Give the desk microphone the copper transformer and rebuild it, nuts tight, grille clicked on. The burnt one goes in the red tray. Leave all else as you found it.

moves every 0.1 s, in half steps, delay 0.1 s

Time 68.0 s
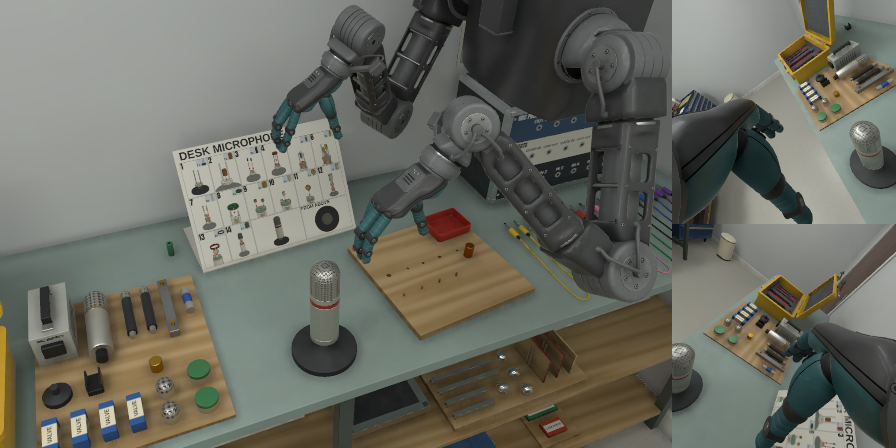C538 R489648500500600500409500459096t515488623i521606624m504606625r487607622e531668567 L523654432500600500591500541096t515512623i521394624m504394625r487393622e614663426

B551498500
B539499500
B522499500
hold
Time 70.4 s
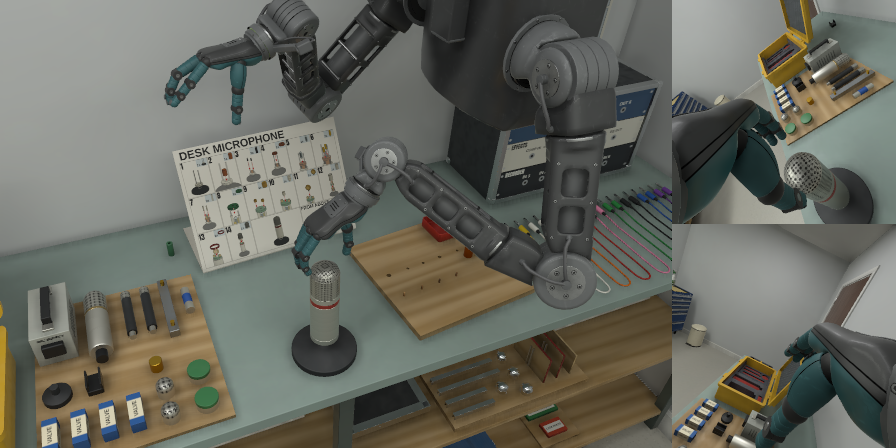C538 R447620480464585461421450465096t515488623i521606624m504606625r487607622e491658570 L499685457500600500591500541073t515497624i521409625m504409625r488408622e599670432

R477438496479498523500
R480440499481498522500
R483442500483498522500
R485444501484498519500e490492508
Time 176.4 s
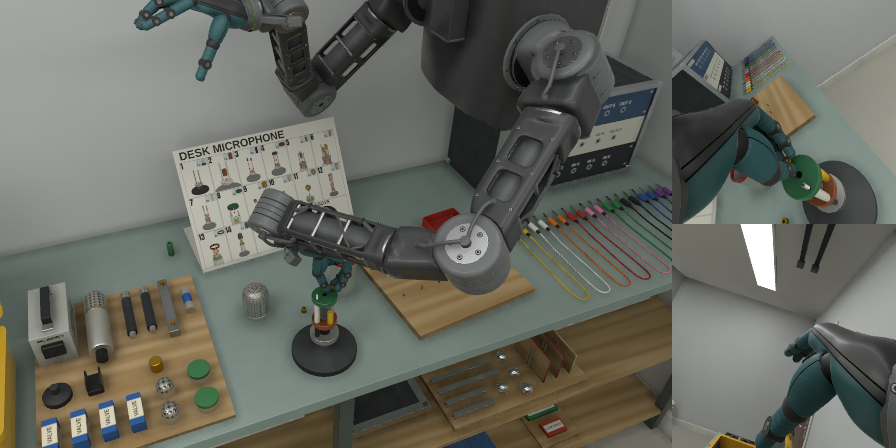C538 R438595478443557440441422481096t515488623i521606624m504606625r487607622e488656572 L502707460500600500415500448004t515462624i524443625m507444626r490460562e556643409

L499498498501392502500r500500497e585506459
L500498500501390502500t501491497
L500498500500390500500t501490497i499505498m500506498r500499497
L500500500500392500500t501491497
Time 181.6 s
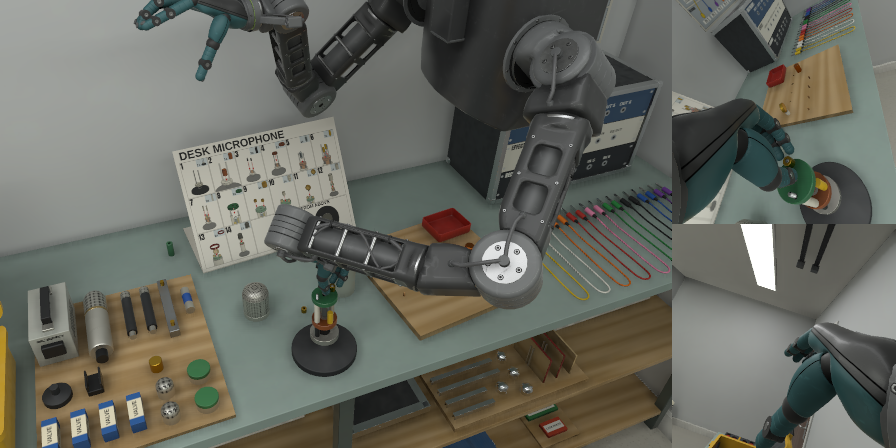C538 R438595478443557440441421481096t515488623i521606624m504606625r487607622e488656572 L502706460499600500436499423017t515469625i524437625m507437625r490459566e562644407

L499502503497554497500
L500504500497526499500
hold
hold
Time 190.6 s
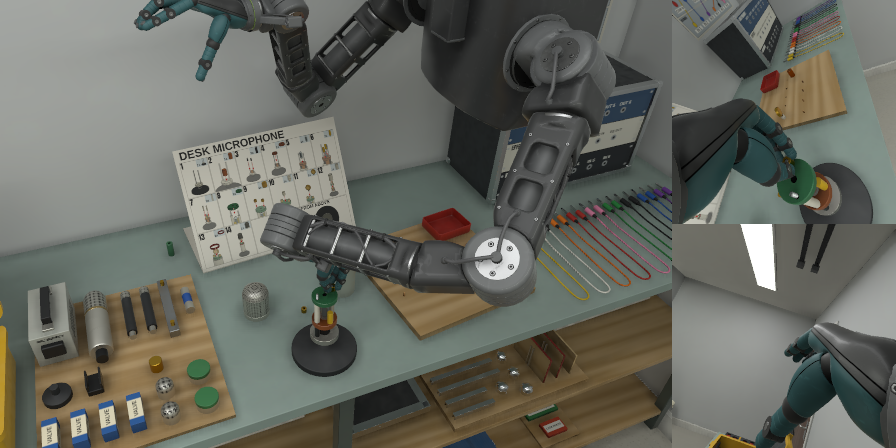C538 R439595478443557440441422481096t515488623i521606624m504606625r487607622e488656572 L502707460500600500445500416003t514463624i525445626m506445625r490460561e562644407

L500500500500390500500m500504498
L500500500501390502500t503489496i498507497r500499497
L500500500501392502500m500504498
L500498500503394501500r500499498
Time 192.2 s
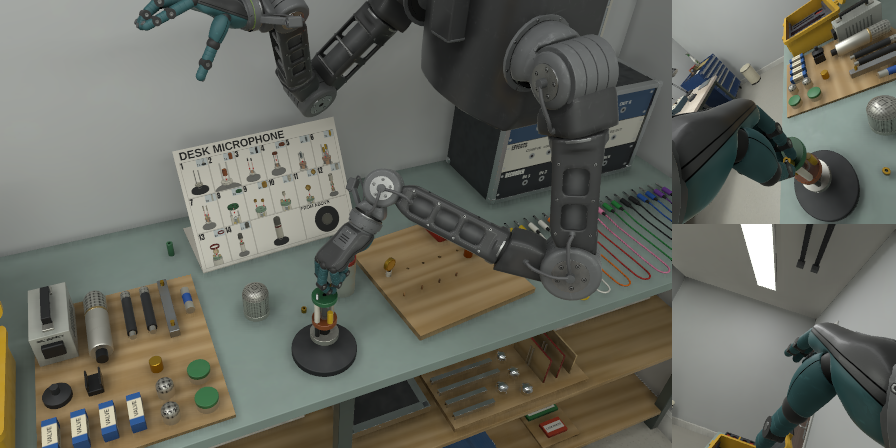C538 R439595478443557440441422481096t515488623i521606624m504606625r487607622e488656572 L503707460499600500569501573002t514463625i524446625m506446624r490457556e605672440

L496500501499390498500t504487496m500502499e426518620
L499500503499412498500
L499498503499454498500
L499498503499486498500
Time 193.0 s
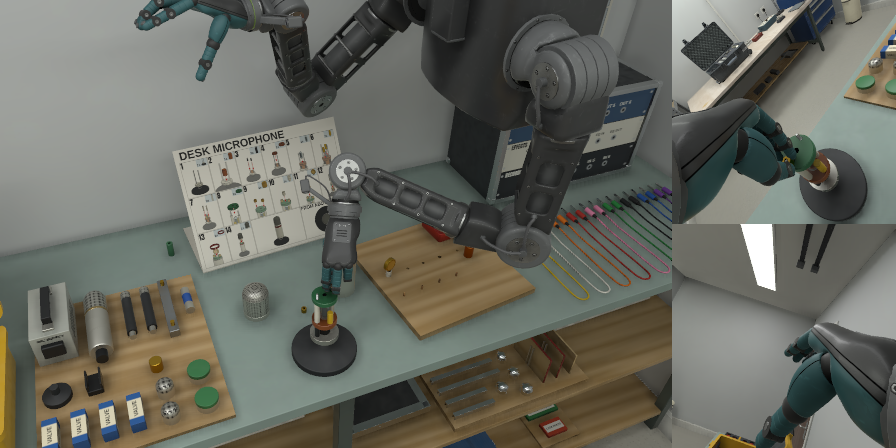C538 R439595478443557440441422481096t515488623i521606624m504606625r487607622e488656572 L503707461499600499507501600002t514462624i524445625m506445624r490457556e592677466

L499498498500506500500t500501500i500499500m500499500
L499498498500508500500t500503500i500497500m500497500
L499498498500516500500t500505500i500495500m500495500
L499498498499552498500t501506500i500493500m500492501r500502504
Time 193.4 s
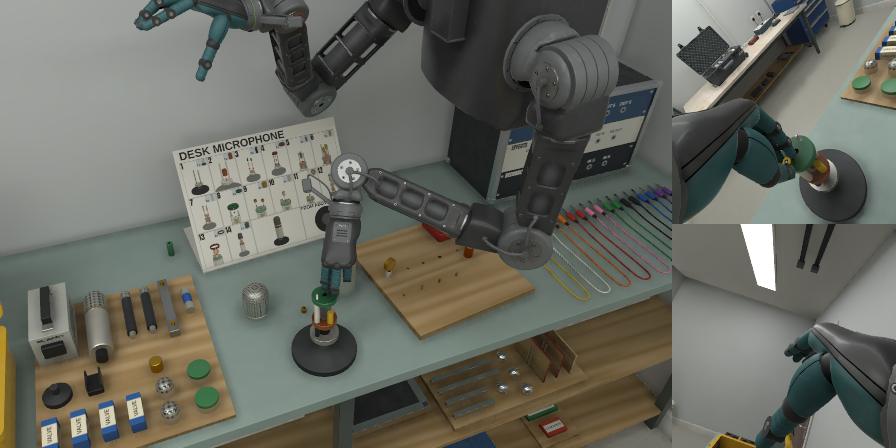C538 R439595478443557440441422481096t515488623i521606624m504606625r487607622e488656572 L503706461499600499512501599007t514465625i524443625m506443624r490457556e593677465

L501498497499588498500t501504500i500495500m500495501r500503506e554490402
L503498497499610498500r500503507
L503500497500616500500t501500500r500501506
L500500500500618500500e546450358
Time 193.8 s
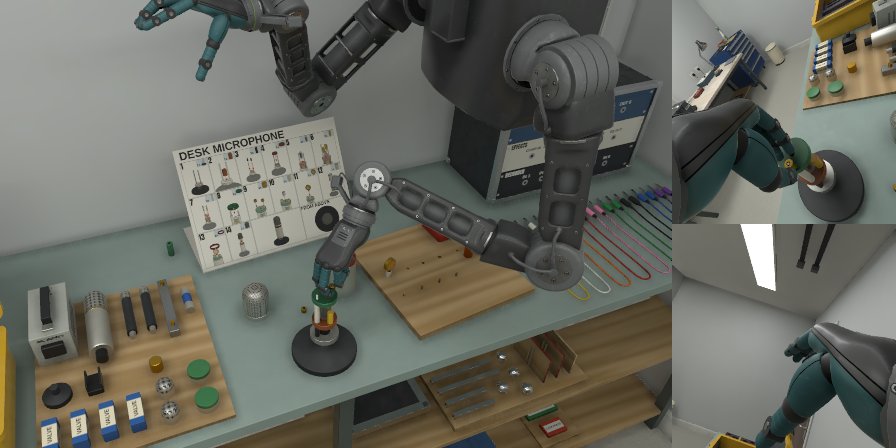C538 R439595478443557440441422481096t515488623i521606624m504606625r487607622e488656572 L503706460500600499566501575018t515470625i524437625m506437625r490461562e601675448

L500500500500616500500r500499503
L499500498502616499500
L500500500502616499500
L500500500502612499500
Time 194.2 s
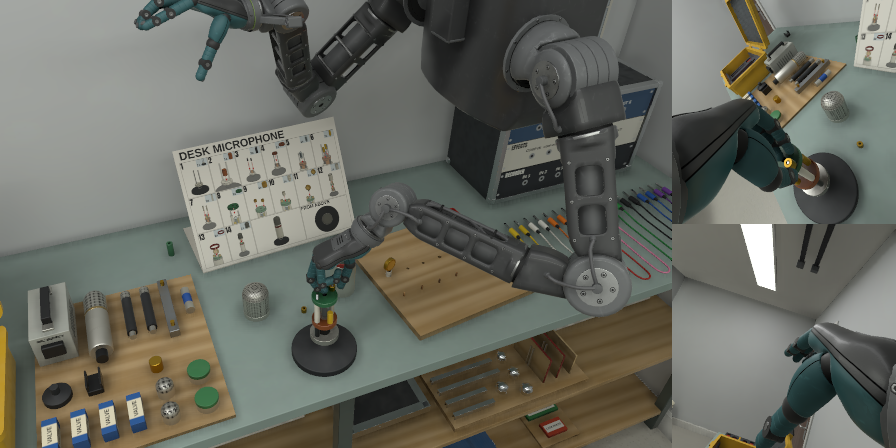C538 R439595478443557440441421481096t515488623i521606624m504606625r487607622e488656572 L503706460500600499600500494018t515470625i524437625m506437625r490460566e607659415

L499500498502608499500
L497500499502604499500
L497498497502602499500
L497498499502602499500
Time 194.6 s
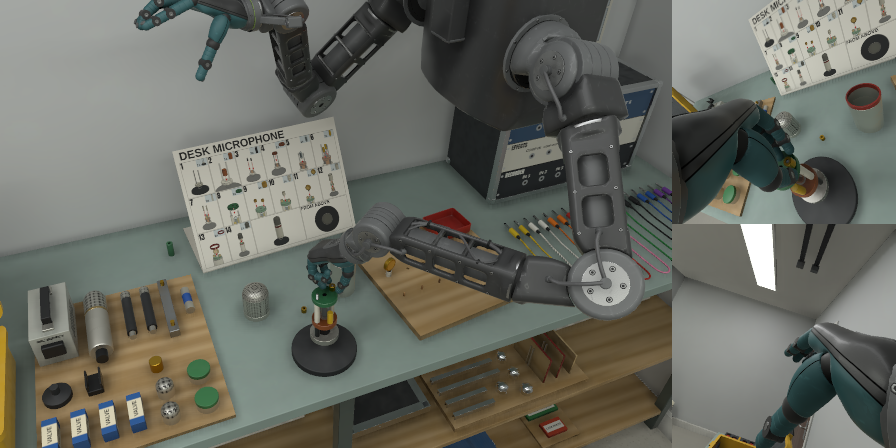C538 R439595478443557440441421481096t515488623i521606624m504606625r487607622e488656572 L502706459500600498576499435018t515470625i524437625m506437625r490460566e600648402

L498500501501606497500
L499500503501610497500
L497498503501614497500
L498498501501616497500
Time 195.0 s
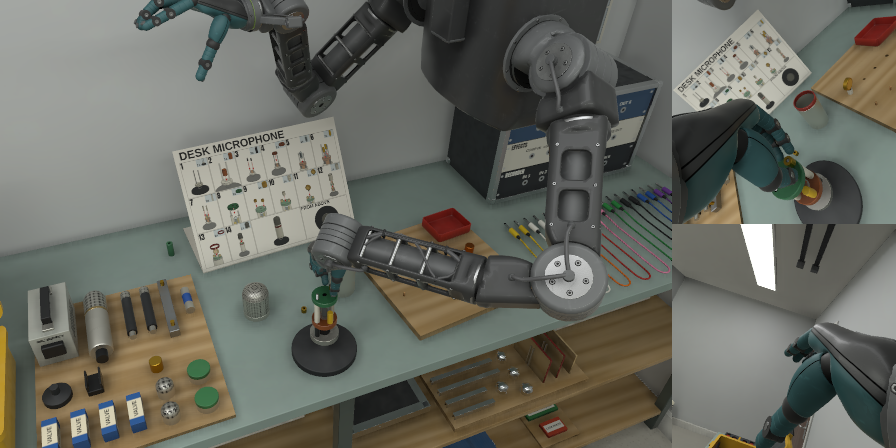C538 R439595478443557440441421481096t515488623i521606624m504606625r487607622e488656572 L502706459499600499513499401018t515470625i524437625m506437625r490460566e585645399

L499500503501618497500
L499500503501618497500
L500500504499616498500
L501500502497602499500
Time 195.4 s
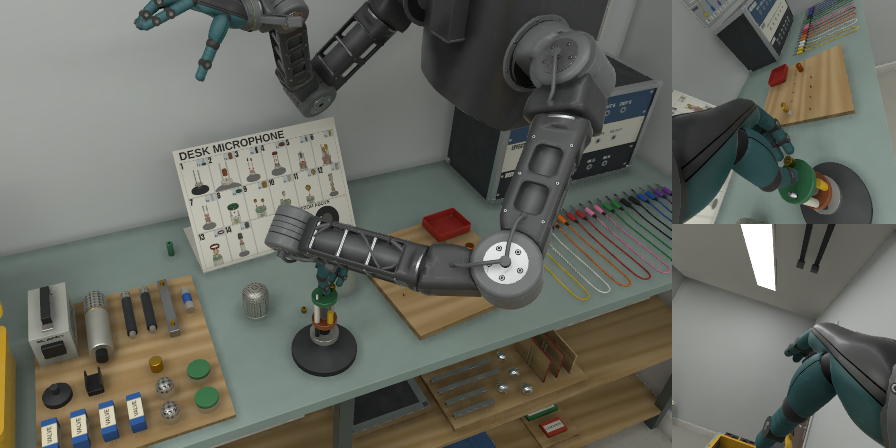C538 R439595478443557440441421481096t515488623i521606624m504606625r487607622e488656572 L502706460499600500437500422018t515470625i524437625m506437625r490460566e565645406

L501502502497572499500
L500502500499542498500
L500502500499518498500
L500500500
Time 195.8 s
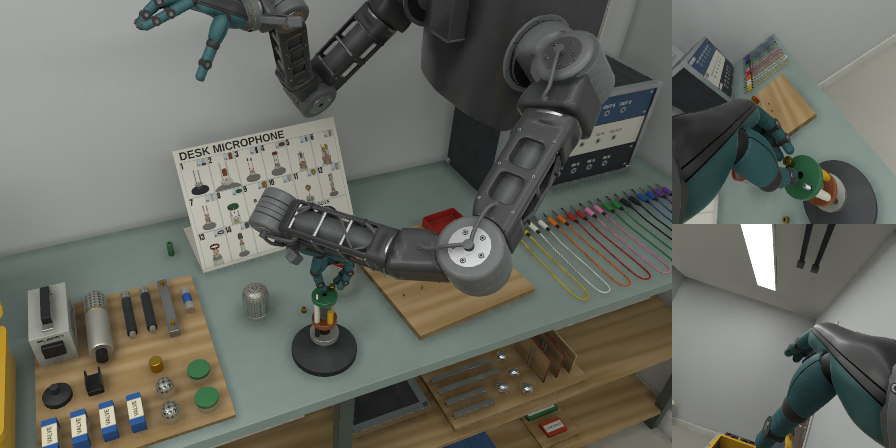C538 R439595478443557440441422481096t515488623i521606624m504606625r487607622e488656572 L502706460500600500409500458018t515470625i524437625m506437625r490460566e554643411

hold
hold
Lt500494500i500505500m501505500
hold
Lt500494500i500505500m500505500
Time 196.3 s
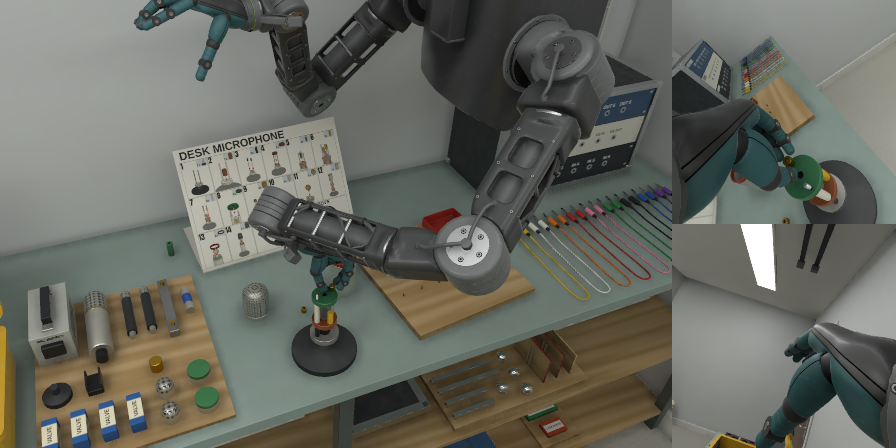C538 R439595478443557440441422481096t515488623i521606624m504606625r487607622e488656572 L502706460500600500409500458010t515466625i524441625m507441626r490460566e553643411

Lt500494500i500505500m500506500
Lt500496500i500505500m500505500
Lt500500499i499500500m500506500
Lt500494498i499503499m500502499
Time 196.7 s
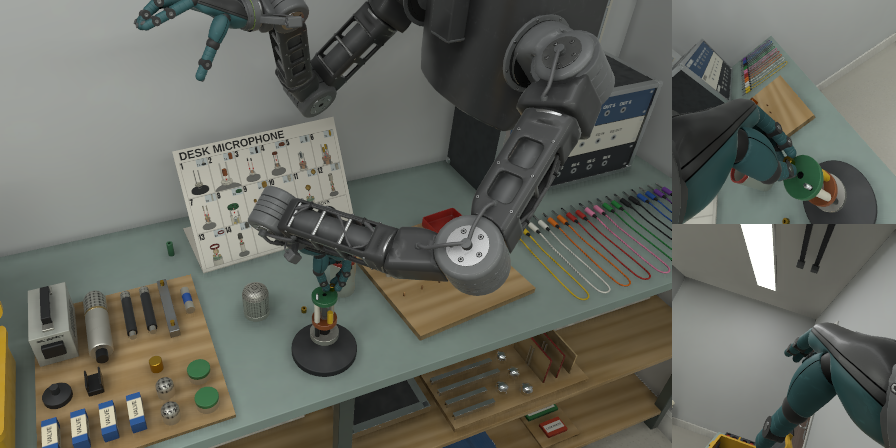C538 R439595478443557440441422481096t515488623i521606624m504606625r487607622e488656572 L502706460500600500409500458005t515464625i525443626m507444626r490460566e553643411

Lt501489496i498505498m499503497r500500498
Lr500500497
hold
L500500500500480500500t500491497r500500497
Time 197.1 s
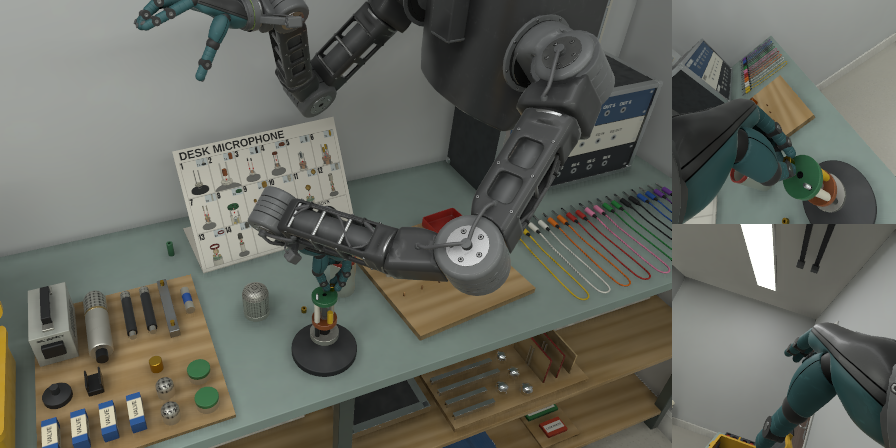C538 R439595478443557440441422481096t515488623i521606624m504606625r487607622e488656572 L502706460500600500409500458004t516462624i524443626m506445625r490460563e553643411

L500500500500442500500r500500497
L502500499500408500500i499506498
L502500499500392500500r500500497
L500500500501390502500e590504461
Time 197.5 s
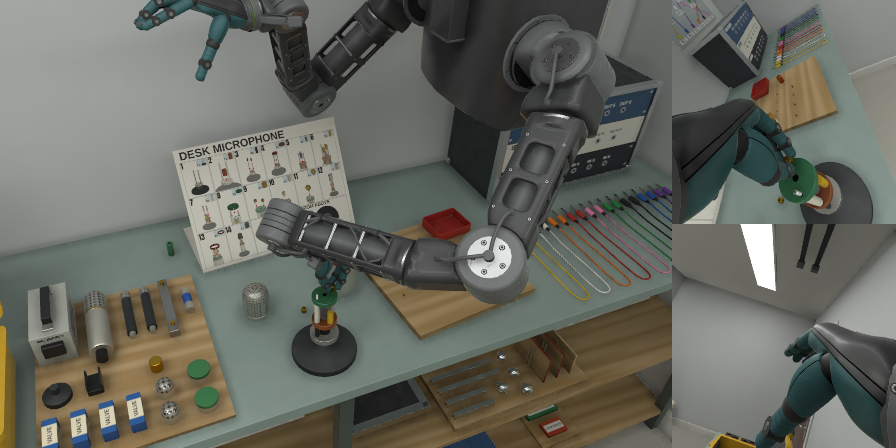C538 R439595478443557440441422481096t515488623i521606624m504606625r487607622e488656572 L502706460500600499436499423003t514462624i524444626m506445625r490460561e560645408

L501500502501392502500t503490497m500504499r500499497
L501500502503392501500t503488497i499505498
L501502502503390501500t503488496i498506498m500504498r500499498
L503500501501392502500r500499498
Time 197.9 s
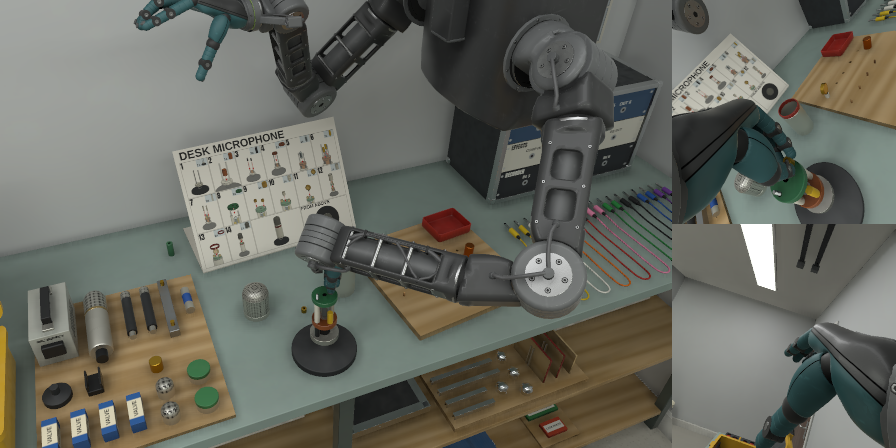C538 R439595478443557440441422481096t515488623i521606624m504606625r487607622e488656572 L502706460501600499507499400003t514462625i524444625m506446625r490459557e578646401

L501500502501396502500
L501502502501400502500r499499499
L501500502501402502500
L501500502501404502500
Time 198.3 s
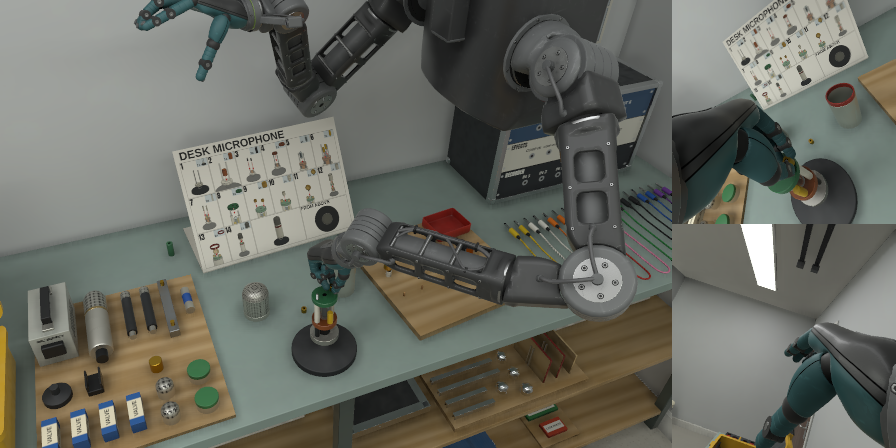C538 R439595478444557440441422481096t515488623i521606624m504606625r487607622e488656572 L503706459500600499571499430003t514462624i524444626m506445625r490457556e595645399

L499500503500400500500
L499500503500394500500e543578584
L499500503500388500500
L499500503501388502500
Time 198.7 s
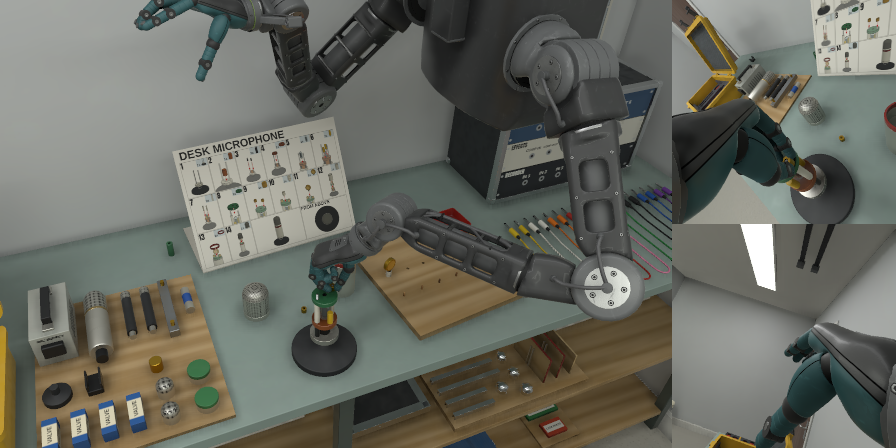C538 R439595478443557440441422481096t515488623i521606624m504606625r487607622e488656572 L503707460501600500600499493003t514462624i523444626m506445625r489457556e605655409

L498500501498388501500
L498500501497388499500e477568635
L498502501497388499500
L499502503499388498500
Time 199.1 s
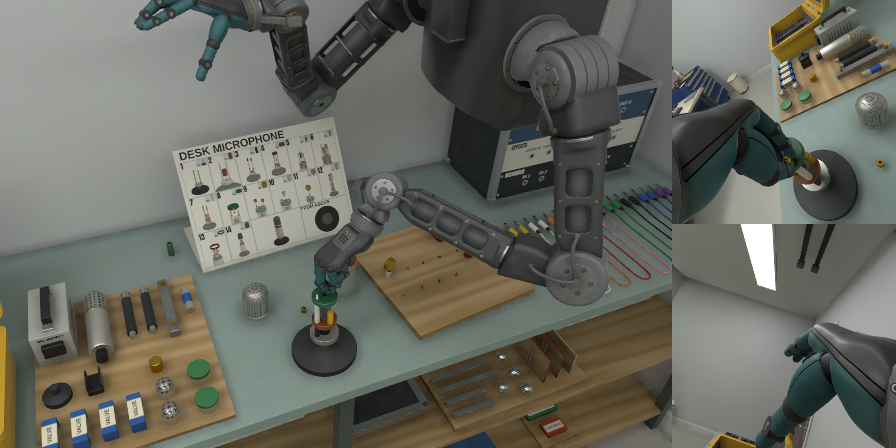C538 R439595478443557440441422481096t515488623i521606624m504606625r487607622e488656572 L503707461500600501577500564003t514462624i523444626m506445625r489457556e606670434

L499500503499388498500e435530626
L499500503499394498500
L499500503499428498500
Lt504488496m500504499
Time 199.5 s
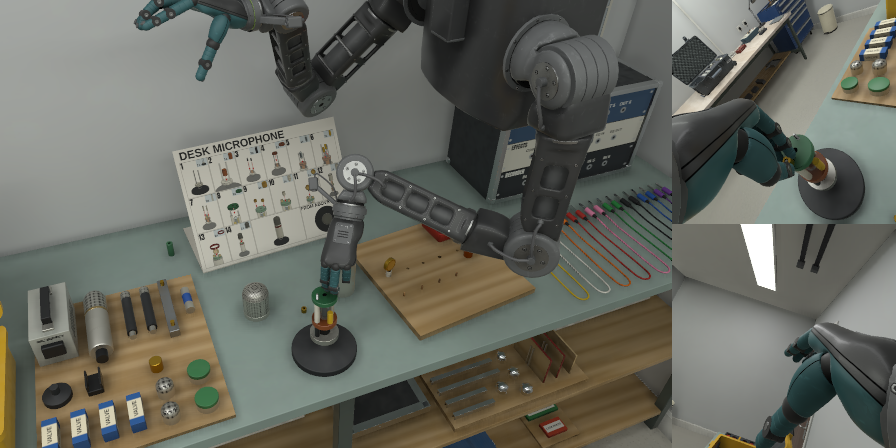C538 R438595478443557440441422481096t515488623i521606624m504606625r487607622e488656572 L503706461499600500510500600003t514462624i523444626m506445625r489457556e593677463

L501502502499494496500
hold
hold
L500500500500504500500t502493498i499504498m500502499
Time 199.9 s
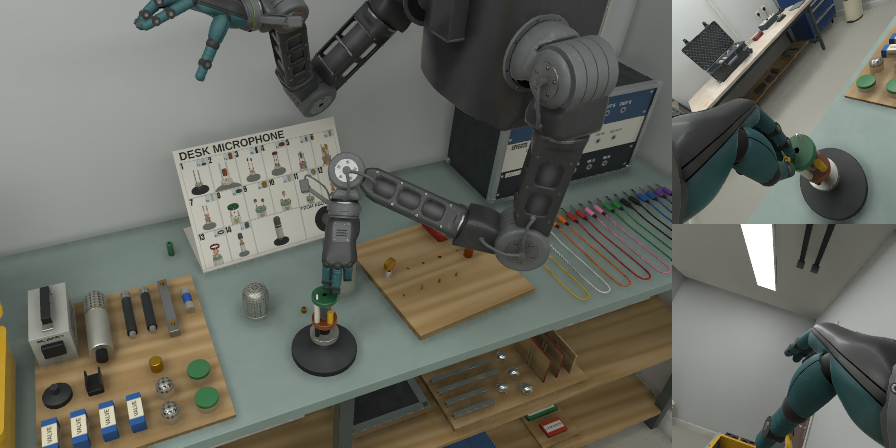C538 R438595478443557440441421481096t515488623i521606624m504606625r487607622e488656572 L503707461500600500507500600003t515462624i524444626m506445625r489457556e591677464

L500500500500506500500t500499500i500501500m500501500
L500500500500508500500t500502500i500498500m500498500
L499498498500516500500t500504500i500496500m500496500
L501498497500552500500t500506500i500493500m500493500r500501502
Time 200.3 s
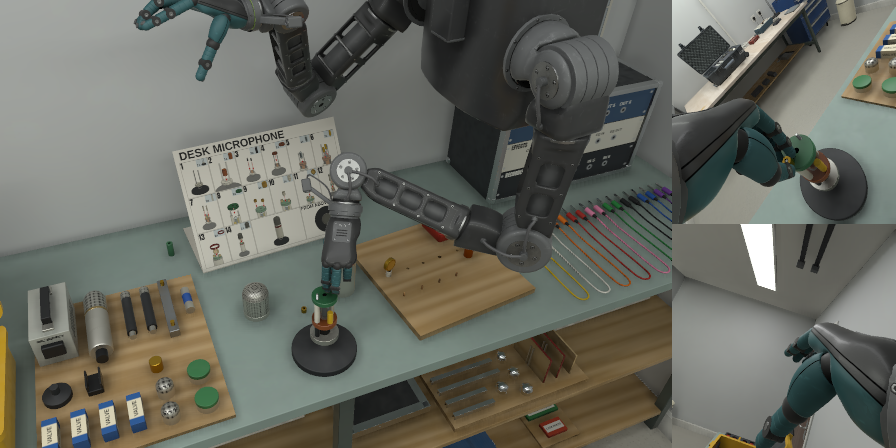C538 R439595478443557440441422481096t515488623i521606624m504606625r487607622e488656572 L503706461500600500511500599006t514464624i524442626m506444625r489457556e592677463

L500498496500590500500t501506500i500494500m500493500r500501505e556488401
L502500495500610500500t501503500i500497500m500496500r501503506
L500498496500616500500r501502506e556460361
L499498498500616500500i500501500r501501505
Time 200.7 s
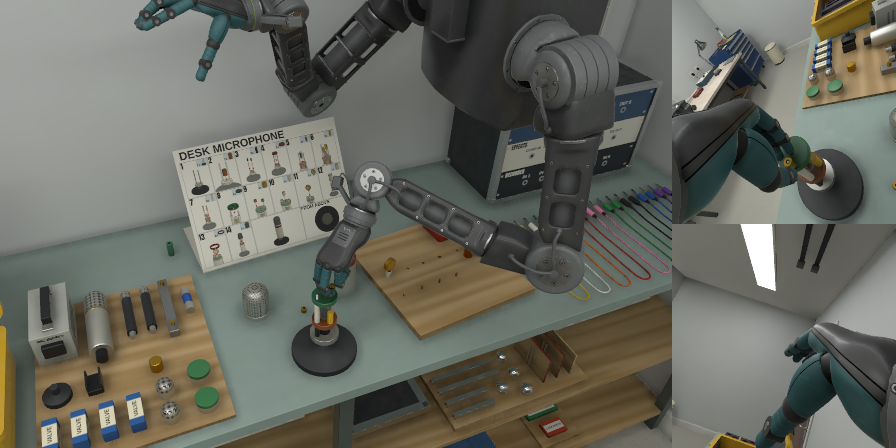C538 R439595478443557440441422481096t515488623i521606624m504606625r487607622e488656572 L503706460500600500566500575018t515469624i524436626m506437625r490460561e601675447

L499498498500616500500r500500504
L498500501502616499500e508420364
L498498501502616499500
L499498496502612499500
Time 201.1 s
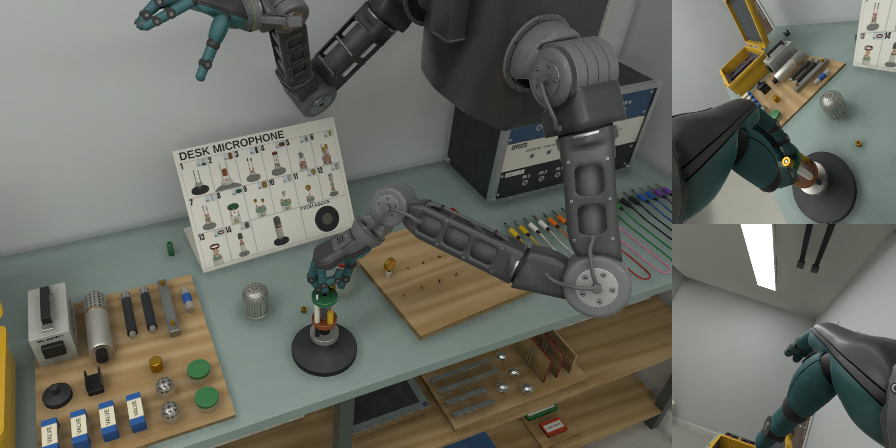C538 R439595478443557440441422481096t515488623i521606624m504606625r487607622e488656572 L503706460501600499600499504017t515469624i524437626m506437625r490460566e607662419

L499498498503608501500
L497500499503602501500
L497498497502598499500
L497498497502598499500
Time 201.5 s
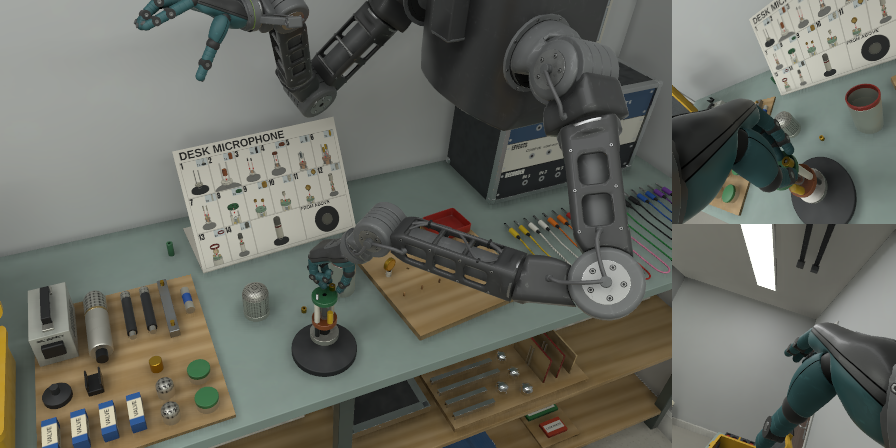C538 R439595478443557440441421481096t515488623i521606624m504606625r487607622e488656572 L503706460500600499577499436017t515469624i524437626m506437625r490460566e599647401

L496498500502602499500
L496500501502606499500
L497498503502612499500
L499498503501616497500
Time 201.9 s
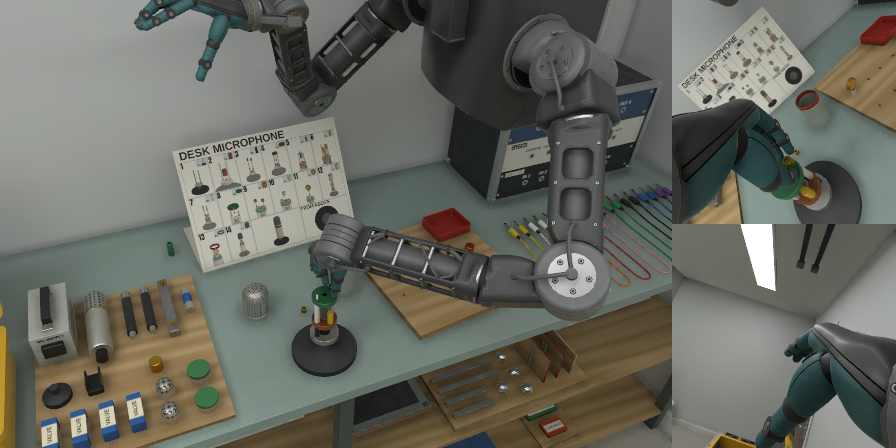C538 R439595478443557440441421481096t515488623i521606624m504606625r487607622e488656572 L502706459499600499517499401017t515469624i524437626m506437625r490460566e585643398

L499498503501616497500
L496498501499616498500
L498498501499616498500
L499498503499608498500
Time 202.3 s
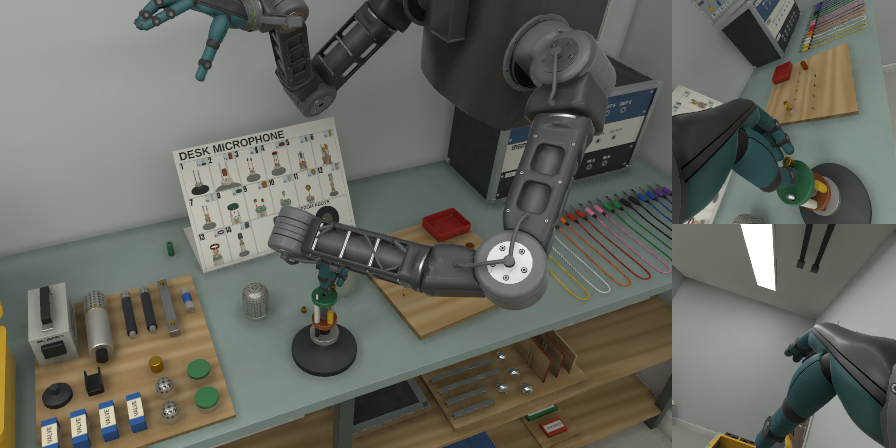C538 R439595478443557440441421481096t515488623i521606624m504606625r487607622e488656572 L502706460499600500441500420017t515469624i524437626m506437625r490460566e566644405

L501502502499580498500
L500502500497548499500
L499502498497520499500
hold
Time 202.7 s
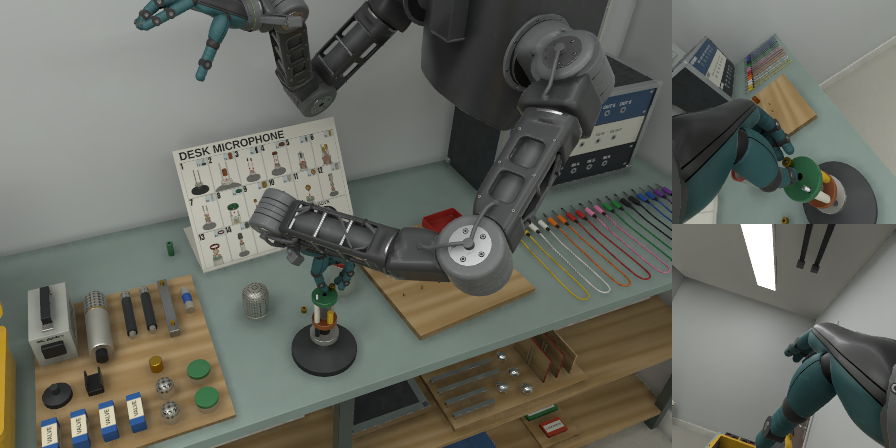C538 R439595478443557440441422481096t515488623i521606624m504606625r487607622e488656572 L502706460500600500410500457017t515469624i524437626m506437625r490460566e554642411

L500500500500500500500
hold
Lt500498500i500504500m500502500
Lt500495500i500506500m500505500
Li500506500
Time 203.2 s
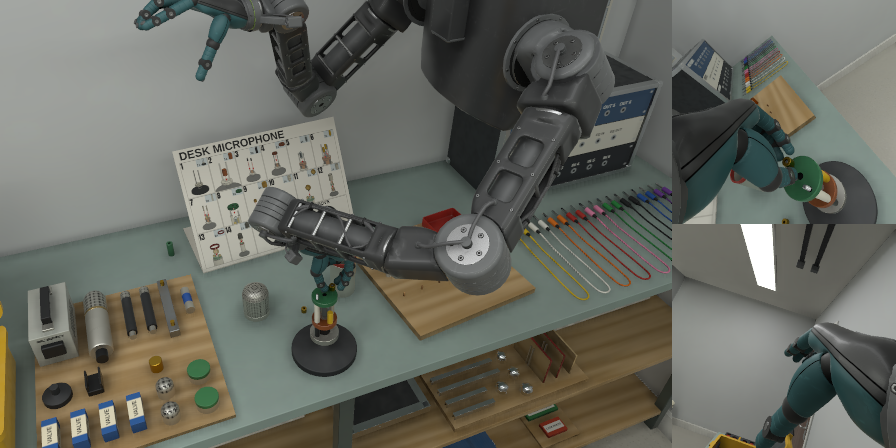C538 R439595478443557440441422481096t515488623i521606624m504606625r487607622e488656572 L502706460500600500409500458015t515468624i524439626m506438625r490460566e553642411

Lt500495500i500507500m500505500
Lt500495500i500507500m500505500
Lt500501500i500502499m500505500
Lm500505500
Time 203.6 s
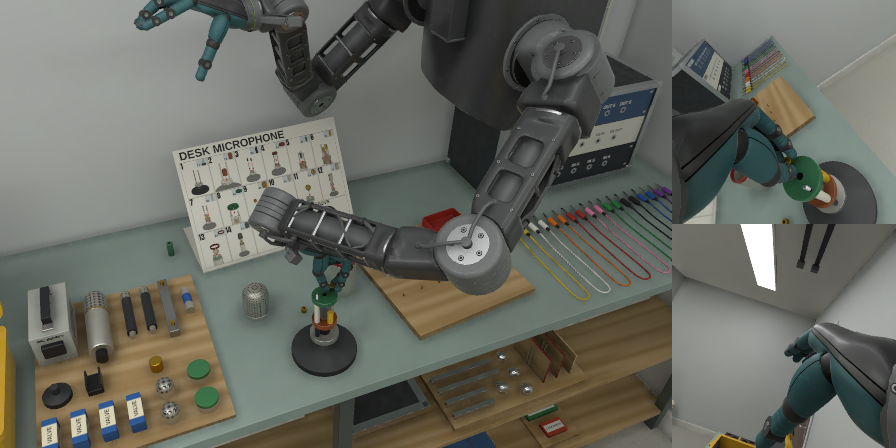C538 R439595478443557440441422481096t515488623i521606624m504606625r487607622e488656572 L502706460500600500409500458005t515465625i525445627m506444626r490460566e553642411

Lt500494498i499506498m500501499
Lt501488497i498508498m500502498r500499498
Lr500500497
Li498507498m500503498
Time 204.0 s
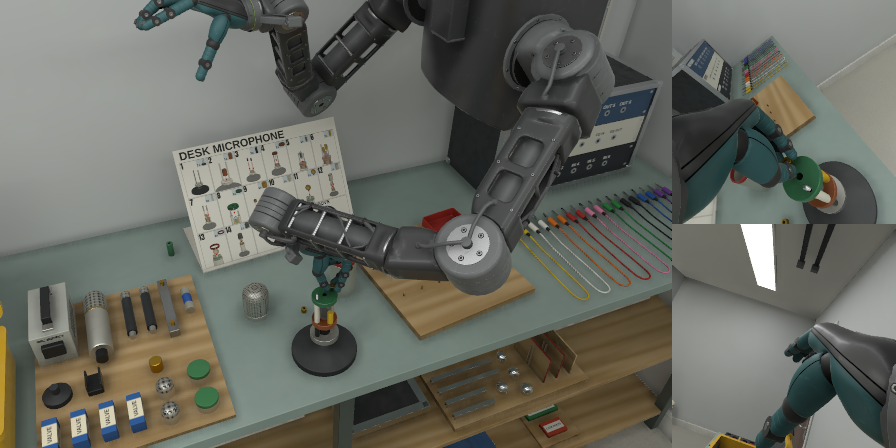C538 R439595478443557440441422481096t515488623i521606624m504606625r487607622e488656572 L502706460500600500409500458003t515464625i524446626m506445625r490460565e553642411

L499500503500470500500r500500497
L498500501500428500500r500500497
L500500500501400502500i498508497
L500500500501392502500r500499497
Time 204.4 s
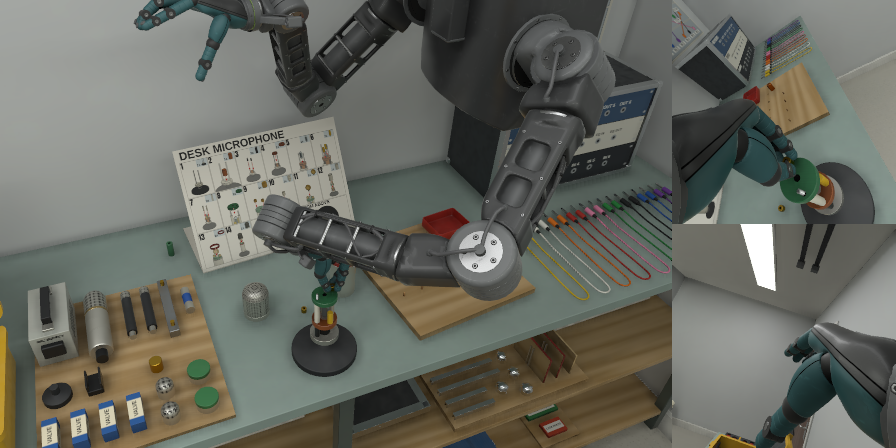C538 R439595478443557440441422481096t515488623i521606624m504606625r487607622e488656572 L502706460500600499427500432003t514463624i525446626m506444625r490460561e557644409

L500500500503392501500t502490497m500504498e590504461
L498500501503392501500t503490497r500499497
L498500501502392499500t504489496m500505498
L500500500502390499500i497507497r500499498
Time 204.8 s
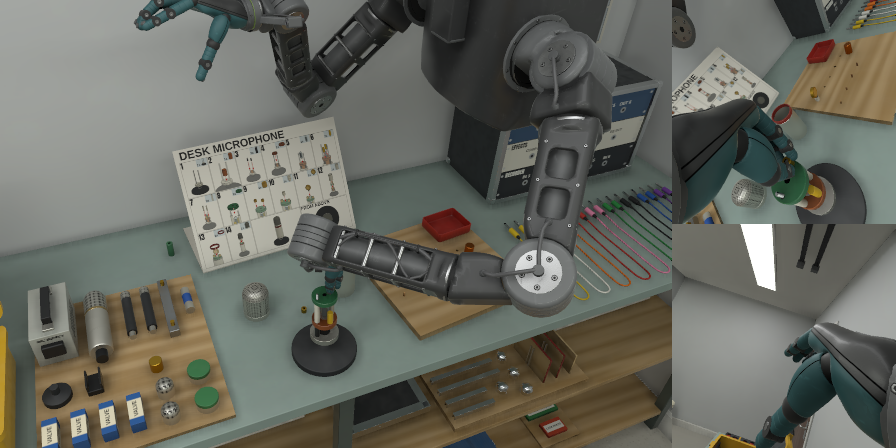C538 R439595478443557440441422481096t515488623i521606624m504606625r487607622e488656572 L502706460500600500494500400002t514463624i525447626m506445625r490459558e575645402

L500500500501394502500t504488496i497508497
L500500500501400502500r500499499
L498500501501404502500r500499499
L501500502501404502500
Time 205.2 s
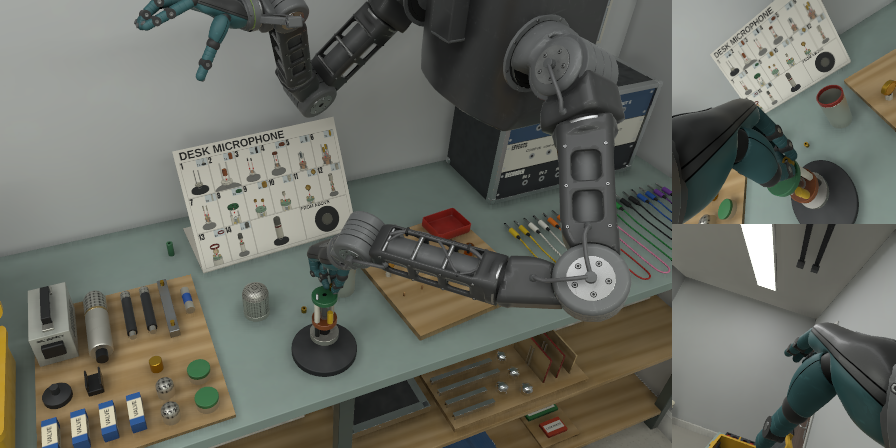C538 R439595478443557440441422481096t515488623i521606624m504606625r487607622e488656572 L502707460500600500562500421002t514463624i525447626m507445625r490458556e592644398

L501498502501404502500
L499500503502398499500e550562562
L498500501502392499500
L499500503500390500500
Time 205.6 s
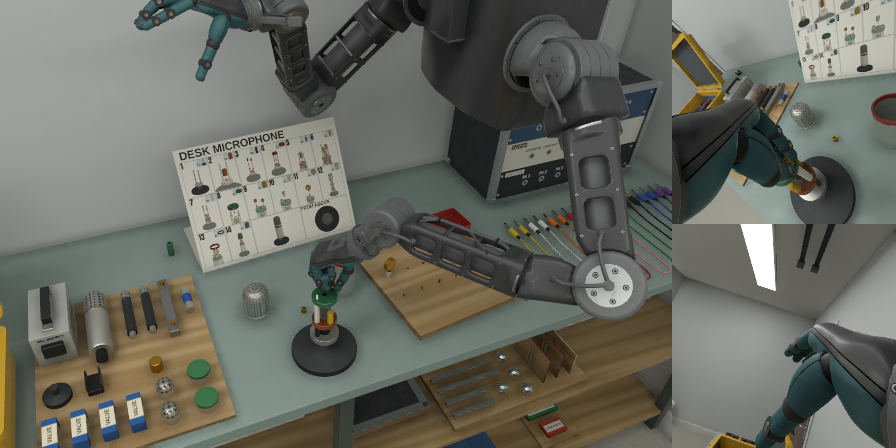C538 R439595478444557440441422481096t515488623i521606624m504606625r487607622e488656572 L503707460500600501598500478002t514463624i524447626m507445625r490457555e603651405

L501500502498390501500t505487496
L501498502500388500500
L501500502499388498500e472570633
L499500503499388498500
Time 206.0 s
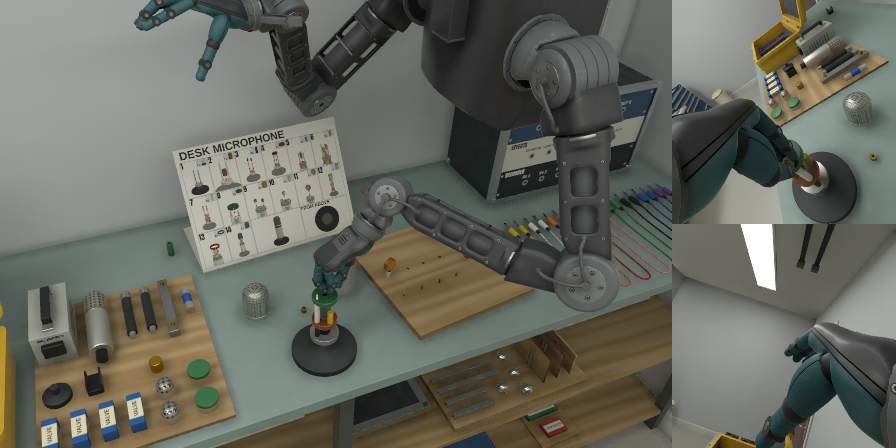C538 R439595478443557440441422481096t515488623i521606624m504606625r487607622e488656572 L503706460499600501585500552002t515463624i525447626m507445625r490457555e607667428

L499500503499390498500
L500500504499390498500e434528624
L500500504501400497500
L500500504500436496500
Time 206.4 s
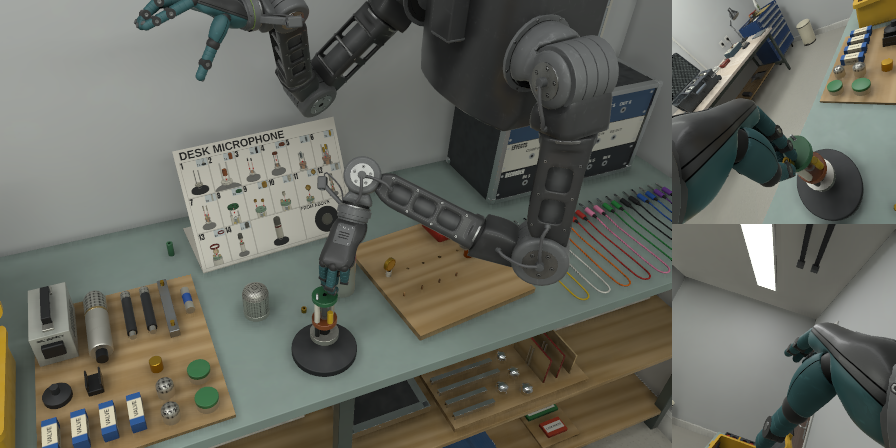C538 R439595478443557440441422481096t515488623i521606624m504606625r487607622e488656572 L503706461498600500526500597002t515463624i524447626m507445625r490457555e597676453

hold
hold
Lt505489497i498508497
L500500504500500500500t505491497i498507497m499504498
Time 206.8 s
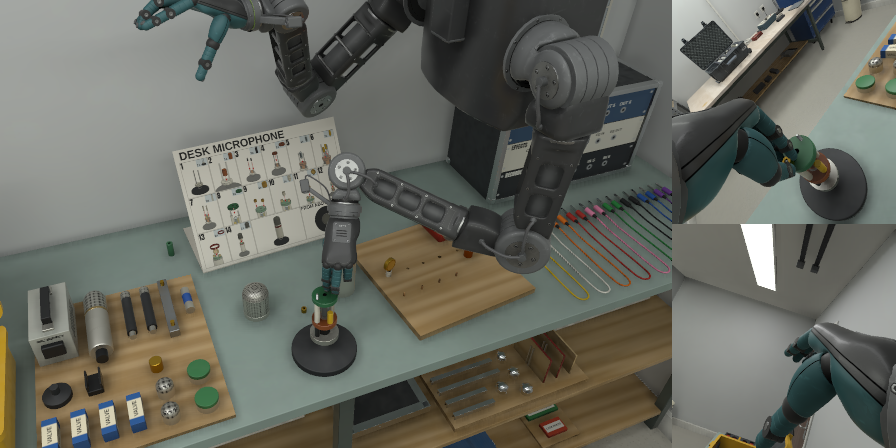C538 R439595478443557440441422481096t515488623i521606624m504606625r487607622e488656572 L503706461500600500507500600002t515463624i525447626m507445625r490457555e591677462

Lt503494498i498505498m499503498
L501500502500504500500t500498500i499502500m500501500
L500498500500508500500t499502500i499499500m501499500
L500498500500510500500t499504500i500498499m501497500
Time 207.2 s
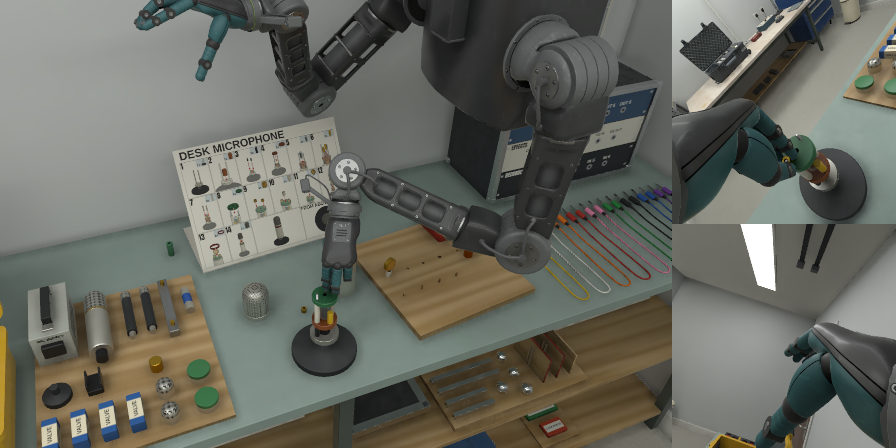C538 R439595478443557440441422481096t515488623i521606624m504606625r487607622e488656572 L503706461500600500509500600004t515463625i525445627m506444625r490457555e591677462

L500498500500518500500t500505500i500495499m500495500r500500501
L501498497500554500500t500507500i500489498m500492500r500502505
L500498496500592500500t500503500i500489498m500493500r500503506e555484397
L502500493497612499500i499495499m500497500r500503507
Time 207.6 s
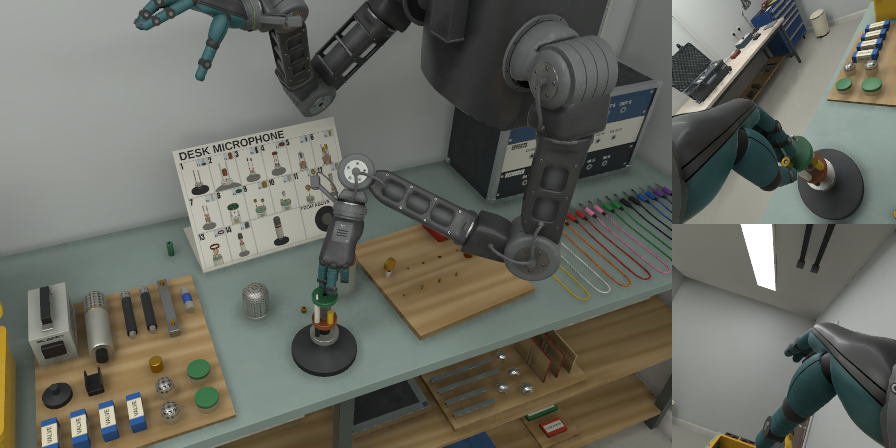C538 R438595478443557440441422481096t515488623i521606624m504606625r487607622e488656572 L503706461499600500534500594017t515470625i525438625m507437625r490458558e595677457

L500500496498616501500i499501500m500501500r500501506
L500500500500616500500e542442359
L501498497500616500500
L499498496500616500500
